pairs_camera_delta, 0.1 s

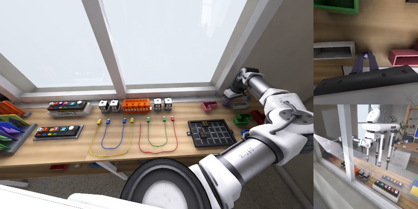R 458 -2 695, -1 67 75, -95 22 -22, 17. Base. Camera 525, 0 -67 -74

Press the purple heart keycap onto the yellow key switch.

position x=-17 y=-20 z=-27 rotation rx=+0.0 ry=-3.0 rz=-3.3 grip=-17
